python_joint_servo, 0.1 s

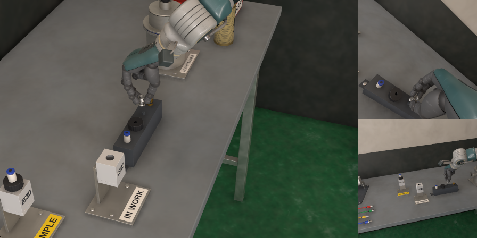R joints 95 47 -107 100 -126 62 -104, 621 -178 104, 0 1 -100, 98 -18 0, 7, tips 15 35 124, 24 56 126, 6 58 125, -10 41 63, -21 39 57. Torso joints 702. Base. Camera 414 777 836, 10 -77 -63, -99 -14 1
arm.servo_j([1.661, 0.826, -1.876, 1.739, -2.198, 1.082, -1.814])
arm.gripper.move(0.007)
arm.move_thumb(0.015, 0.035, 0.124)
arm.move_index(0.024, 0.056, 0.126)
arm.move_middle(0.006, 0.058, 0.125)
arm.move_ring(-0.010, 0.041, 0.063)
arm.move_little(-0.021, 0.039, 0.057)
torso.move(0.702)
base.move(0.000, 0.000, 0.000)

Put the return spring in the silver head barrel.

arm.servo_j([1.684, 0.733, -1.846, 1.726, -2.166, 1.155, -1.776])
arm.gripper.move(0.000)
arm.move_thumb(0.015, 0.039, 0.123)
arm.move_index(0.024, 0.055, 0.125)
arm.move_middle(0.006, 0.056, 0.124)
